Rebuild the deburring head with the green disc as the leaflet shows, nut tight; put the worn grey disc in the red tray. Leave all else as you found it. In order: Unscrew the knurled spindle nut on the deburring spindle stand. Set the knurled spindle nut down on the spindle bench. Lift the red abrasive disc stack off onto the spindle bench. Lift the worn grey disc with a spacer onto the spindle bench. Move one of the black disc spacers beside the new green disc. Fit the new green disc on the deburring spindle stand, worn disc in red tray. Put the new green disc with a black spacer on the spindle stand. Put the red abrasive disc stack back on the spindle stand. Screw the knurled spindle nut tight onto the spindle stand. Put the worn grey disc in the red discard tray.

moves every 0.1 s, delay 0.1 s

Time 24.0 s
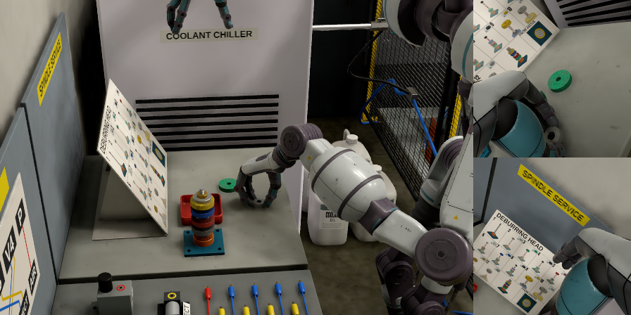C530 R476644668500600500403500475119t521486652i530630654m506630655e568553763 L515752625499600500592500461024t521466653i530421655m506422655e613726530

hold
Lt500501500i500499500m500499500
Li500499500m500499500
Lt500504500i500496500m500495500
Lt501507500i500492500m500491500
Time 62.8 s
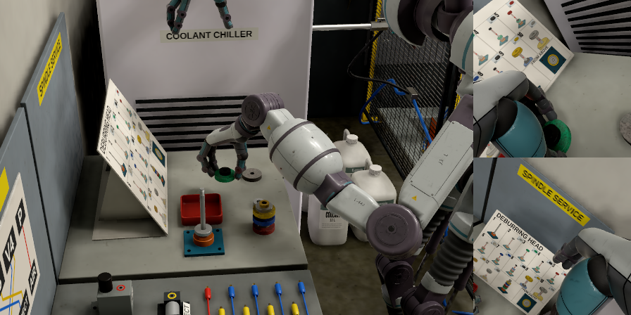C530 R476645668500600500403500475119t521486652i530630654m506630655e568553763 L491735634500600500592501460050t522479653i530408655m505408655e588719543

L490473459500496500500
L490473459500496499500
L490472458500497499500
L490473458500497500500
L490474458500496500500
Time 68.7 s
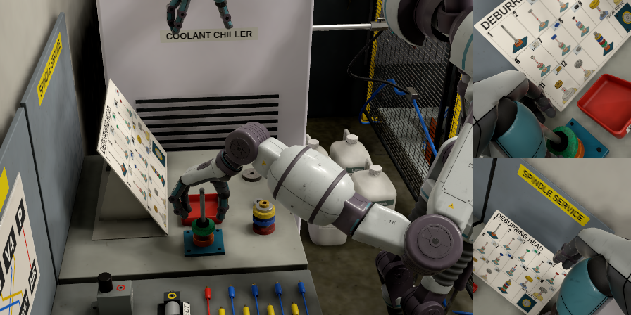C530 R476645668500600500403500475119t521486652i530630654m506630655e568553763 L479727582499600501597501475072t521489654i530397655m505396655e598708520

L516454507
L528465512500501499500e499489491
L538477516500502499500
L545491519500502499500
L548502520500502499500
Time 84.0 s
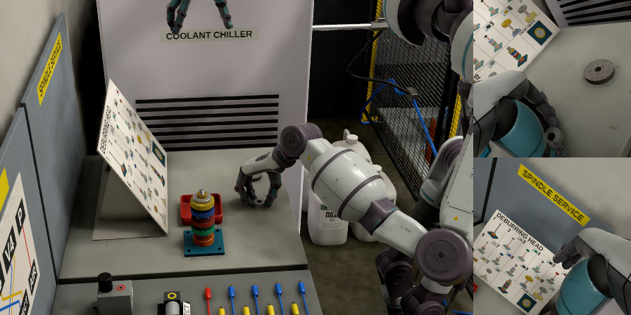C530 R476645668500600500403500475119t521486652i530630654m506630655e568553763 L515752625500600500592500462024t522466653i530421655m506422655e613727531

Lt500491498i500505498m500505498
hold
hold
L499488499
L497474497
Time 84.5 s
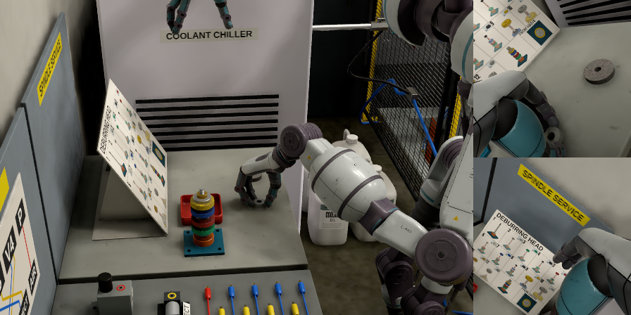C530 R476645668500600500403500475119t521486652i530630654m506630655e568553763 L515752625500600500592500462024t522466654i530421654m506422655e613727531

L490465489500499500500
L483463481500497500500e482483489
L477463473500496500500t500489497i500506498m500505498
L474465470500496500500t500487497i500507498m500506498
L473466469500496500500
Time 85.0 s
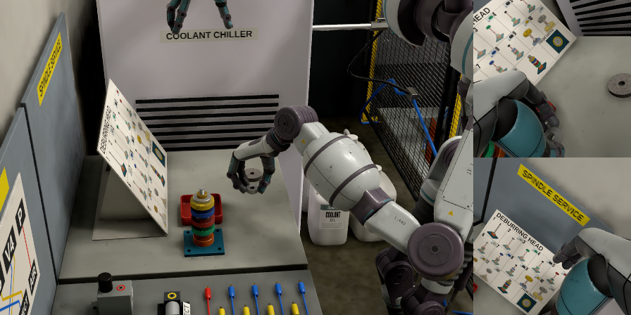C530 R476644668500600500403500475119t521486652i530630654m506630655e568553763 L509735617500600500594500465024t522466653i530421654m506422655e605720527

L473465469500495500500
L473464469500495500500
L474465469500496500500
L474465468500496500500
L474466469499495500500
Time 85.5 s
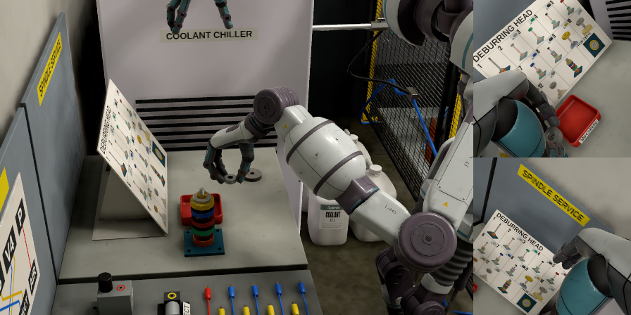C530 R476644668500600500403500475119t521486652i530630654m506630655e568553763 L494716600500600501596500472023t521465653i530422654m505422655e597710522

L474467470499494500500
L475471472500494500500
L480485477500496500500
L485500482
L491515489
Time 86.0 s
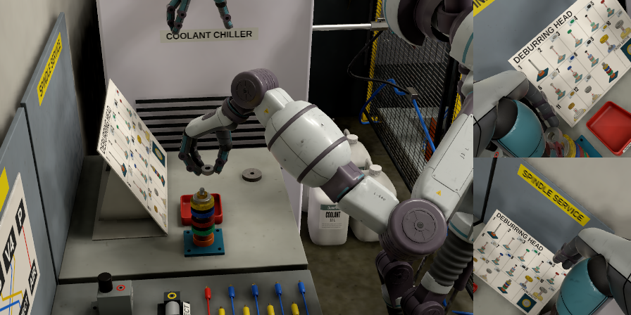C530 R476645668500600500403500475119t521486652i530630654m506630655e568553763 L481702585501600501598500481023t521465653i530422654m505422655e589700520

L496521494
L499517498
hold
L500500501500500501500
hold
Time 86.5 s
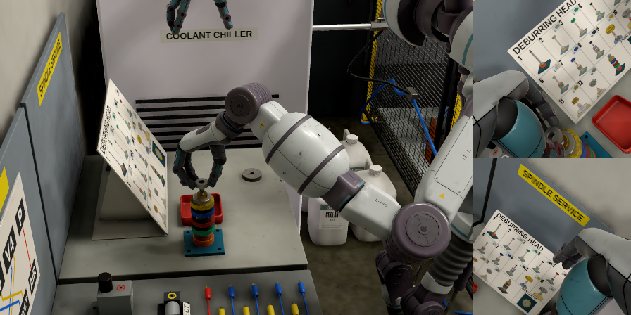C530 R476644668500600500403500475119t521486652i530630654m506630655e568553763 L479708582500600500598500481023t521465653i530422654m505422655e591702519

hold
hold
L500500501
L500501501
L500503501
L500505500
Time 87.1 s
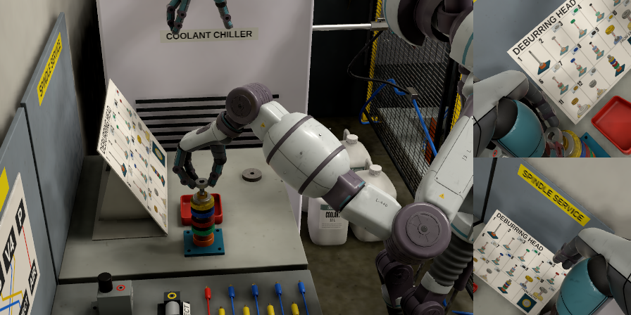C530 R476645668500600500403500475119t521486652i530630654m506630655e568553763 L479709582500600500598500481023t521465653i530422654m505422655e591703519

L500505500
L500504499
L500504500
L500505500
L500504500
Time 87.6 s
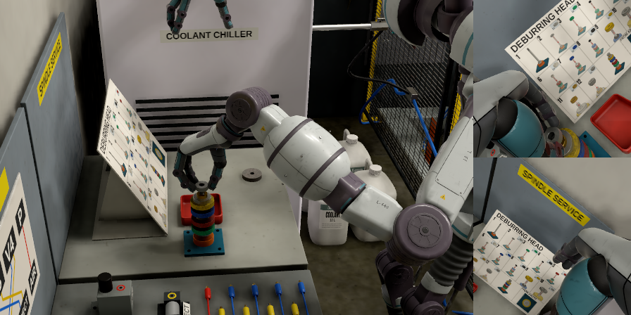C530 R476645668500600500403500475119t521486652i530630654m506630655e568553763 L479711582500600500598500481023t521465653i530422654m505422655e592704520

L500500500
hold
hold
hold
hold
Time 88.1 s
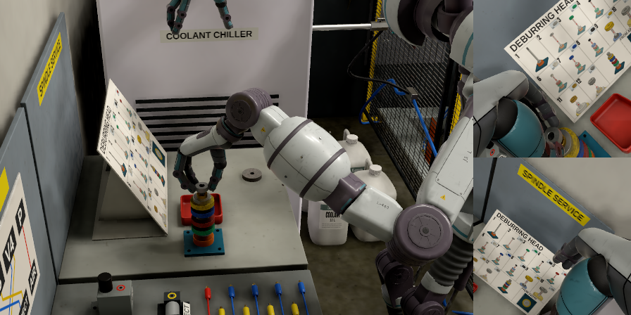C530 R476645668500600500403500475119t521486652i530630654m506630655e568553763 L479712582500600500598500481023t521465653i530422654m505422655e592704520

hold
L500500501500502500500
L500500501500512500500
L501501500500522500500
L501501500500527500500
L501501500500528499500
L501501500501528499500
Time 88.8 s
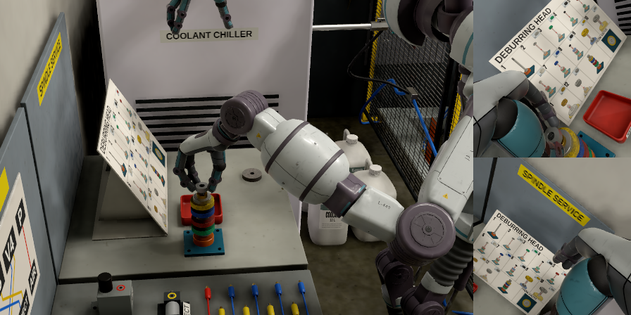C530 R476644668500600500403500475119t521486652i530630654m506630655e568553763 L479712582500600499590500456023t521465653i530422654m505422655e592701517

L500501500501528500500
L500501500501528500500
L500501500500528499500
L500501500500528499500
L500501500500526500500
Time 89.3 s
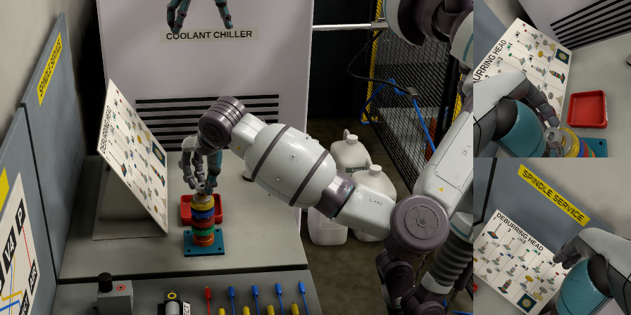C530 R476644668500600500403500475119t521486652i530630654m506630655e568553763 L479712582500600500556500417023t521465653i530422654m505422655e588696517

L500501500500517500500
hold
hold
hold
L502501496t500493498i500503499m501503499
